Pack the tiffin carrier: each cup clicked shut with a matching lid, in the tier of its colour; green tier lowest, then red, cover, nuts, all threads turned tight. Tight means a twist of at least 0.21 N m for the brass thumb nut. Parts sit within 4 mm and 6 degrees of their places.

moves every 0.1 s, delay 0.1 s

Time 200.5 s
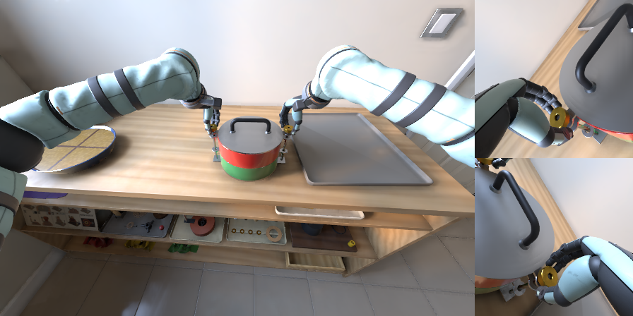C544 R537569354500600500460500591030t512518604i521560605m505561604e598543282 L479570357500600499486499401030t513482604i520440605m505439605e412535295 E504529

R499499500500446500500m500501501 L499498500500446500500
R499499499500446500500t501500500 L499498499500446501500i500499500m500499500
R499499498500447500500 L500497498500448501500
R499499498500455500500 L500497498500455501500
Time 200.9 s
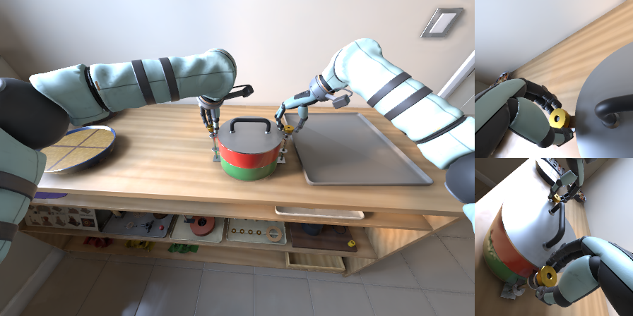C544 R537570354500600500406500534031t512517604i521561605m505562605e590549287 L479570357501600500562499422031t513483604i520439605m505439605e430525297 E504529

R498498498501465500500 L500497498500466501500
R498498497501480499500 L499497498500481500500
hold
hold
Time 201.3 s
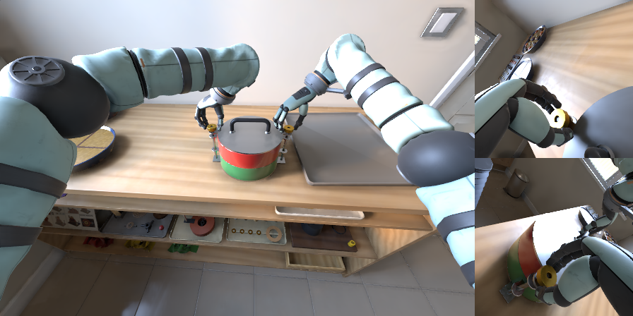C544 R537570354499600500402499483031t513517604i521561605m505562605e574544292 L479570357500600500593500462032t513483604i520438605m505438605e446521296 E504529

hold
R500498498500504500500t500502501i499498501m500497500 L501499498500504500500t499497500i500502500m500502500
R500498498500510500500t500504501i499496501m500495500 L501499497500510500500t499495500i500504500m500505500
R500498498500521499500t500504500i500495500m500495500 L501499497500521500500t500495500i500504500
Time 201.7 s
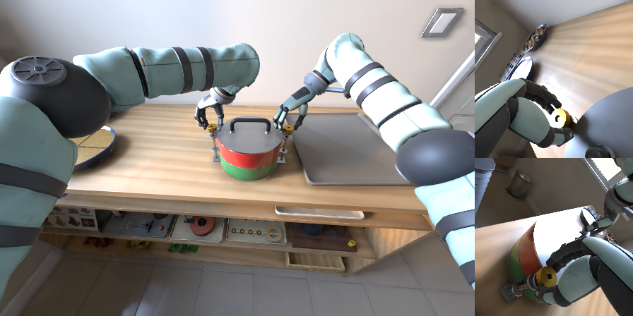C544 R537570354500600500401500484031t513518604i520561605m505561605e574544292 L479570357500600500592500461031t513482605i520439605m505439605e446521296 E504529

R500498498500533500500i500498499m500498499 L500499497500532500500i500504500m500500501
R500498497500543500500t501509498i500496499m500497499 L500498497500542500500t500496499i500501500m500502499
R500498497500550500500t502516496i499493498m500494498 L500498498500550499500t500491498i499504499m500506498
R499498498501553501500t503519494i499491498m500492497 L500498498500553499500t501485495i499508498m500509496
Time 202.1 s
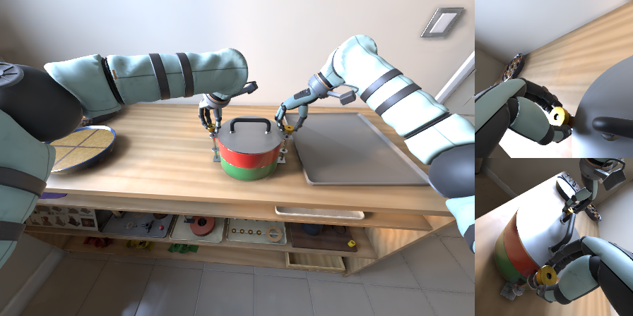C544 R537570354501600500405501530024t511521604i520557605m505557605e589548287 L479570357499600500565500424025t513478604i520441605m505440606e432524297 E504529

R499498498501554501500 L499498498500553499500m500509497
R499498498500554501500t504518494i499491497m499492497 L499498498500553500500t501489497i499506499m500508498
R499498498500554500500t505518495 L500498498500554500500t501488496i499506498m500509497
R499498498500554500500i498491498 L500498498500554500500t500489497i499505499m500508497
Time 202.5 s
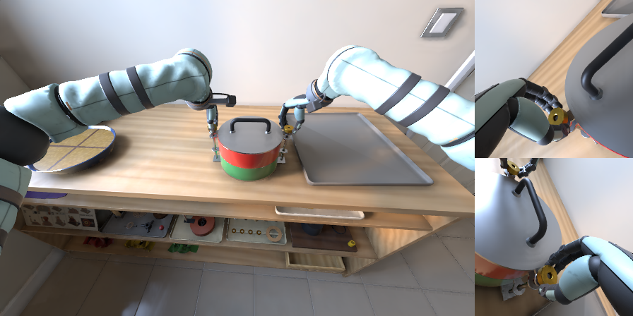C544 R537570354500600500456500590021t510523604i520556605m505556605e598543282 L479570357500600499491499400022t513476604i520443605m505441605e413535295 E504529

R499498498500554500500m500492497 L500498498500553499500t501487496i499505499
R499498498500554499500 L500498498500553499500t501485495i499506498m500509496
R499498498500554499500 L500498498500554500500m500508497
R499498498500554499500t505515496m500493498 L501497499501554500500t502483495i500508498m500510497
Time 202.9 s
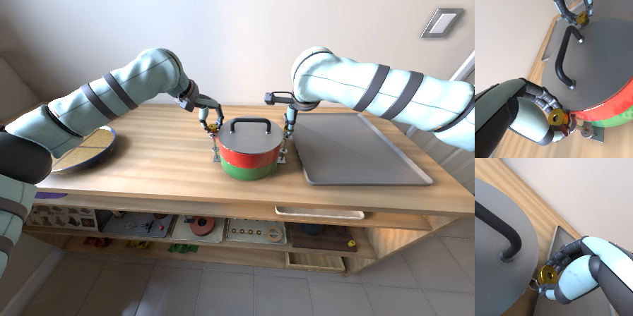C544 R537570353499600500535501594021t511523604i520557605m505556605e589532285 L479570356500600499422500437021t513476604i519443605m505442605e409545294 E504529

R499498498500553499500t505514496i499491498 L501497498501553500500
R499497498500546499500t504513497i499492498m500494498 L502497498500545500500
R499497499500535499500t504512497 L502497497500535500500
R500497498500519499500 L502497497501520501500t500482494i499506499
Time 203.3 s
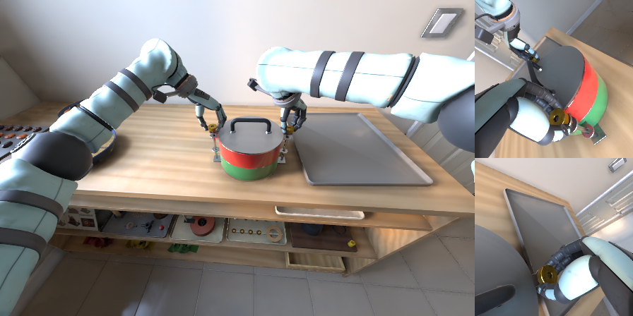C544 R537570353499600500590501543021t511523604i520557605m505556605e569522288 L479570357501600500400501507021t514477604i521444605m505443605e424547299 E504529

R500497498t504512497i499493498
Rm500495498
L502498496500501501500t499484495i499504498m500507497
R500497498499500500500 Lt499485496i499504499m500506498
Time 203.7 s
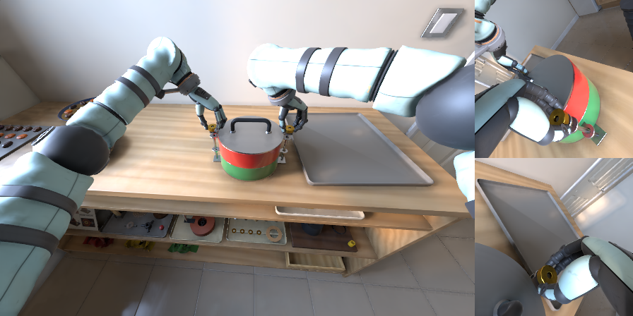C544 R537570353500600501596500527021t512523604i520557605m505556605e563521289 L479570357501600500403501524021t514478604i521445605m505443605e430546300 E504529

Rt504514496i499491498m500493498 L501497497500500501500t499486496i499503499
R500497499500500500500t503515496 Lt500484496
Ri499490497 L502498497t500485496
Rt503512497i499493498m500494498 Lt500489497i499503499m500505498
R500498498499496500500t501504499i500498499m500498499 L501498498500496501500t500496499i500501500m500502499
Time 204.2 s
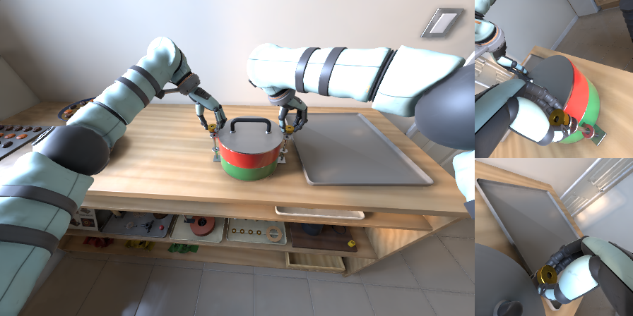C544 R537570353500600501596500527021t512523604i520557605m505556605e563522289 L479570357501600500403501525022t513478604i520444605m505443605e430546301 E504529

R500498498499490500500t500499500i500501500m500501500 L501498499500490501500t500501500i500499500m500499500
R500498499500479500500t500498500i500501500m500501500 L501498499500479501500t500501500i500498500m500498500
R500498499500467500500t500498500i500501500m500502500 L501498499500468501500t500501500i500498500m500498500
R500499499499457500500t500498500i500502500m500502500 L500499498500458501500t500501500i500497500m500497500
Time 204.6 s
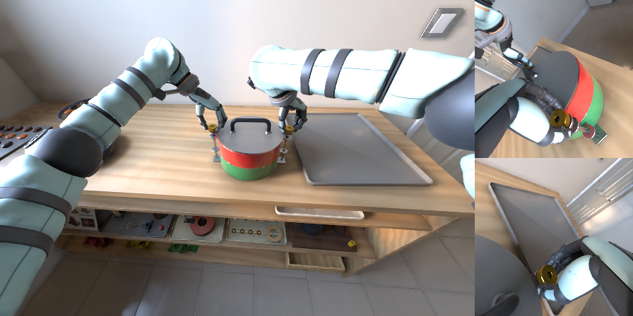C544 R537570353500600500591500542024t512521604i520559605m504557605e568522288 L479570357500600500400500508025t512480605i520443605m505442605e424547300 E504529

R501498499500450500500t500497500i500503500m500503500 L500499498500450500500t501503500i500497500m500497500e466494488
R501498499500447500500 L501499499500447499500
R501498499500446500500t500498500i500501500 L502498498500447499500t500502500
R502499499500446501500 L501498499500447500500
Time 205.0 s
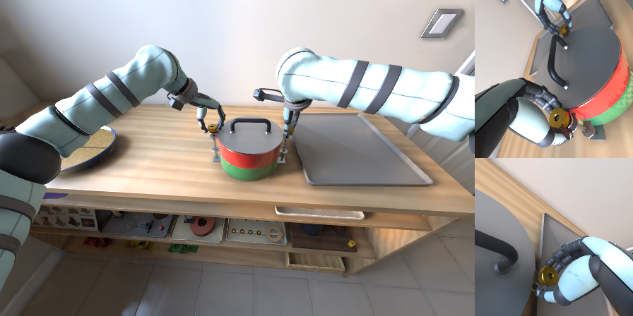C544 R537570354500600500540500592030t512519604i520562605m504561605e587531286 L479570357499600500419499441031t513483605i520440605m505439605e410545295 E504529

R502499500500446501500t501499500i500499500m501500500 L501498500500447500500i500499500
R501499500500446500500 L501498500501447500500
R501499500500446500500 L500498499501446500500
R500499500499446501500 L500498499500446500500
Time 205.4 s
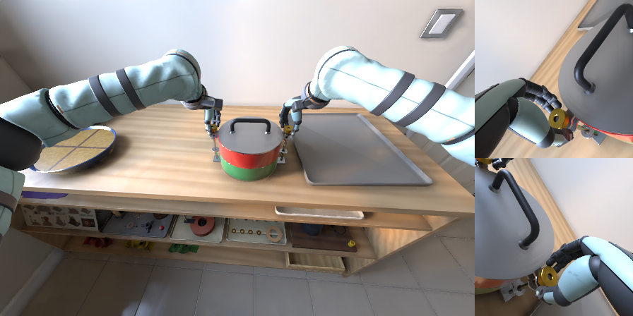C543 R537570354501600500460500592031t512518604i520562605m505561605e598542282 L479570357500600500486500401032t513483605i520439605m505438605e413534295 E504529

R499499499499446501500 L500498499500447500500
R499499499500446500500m500501500 L500498500500447501500
R499499499501447500500 L499497499500448501500
R498499498501455500500 L499497498500455500500
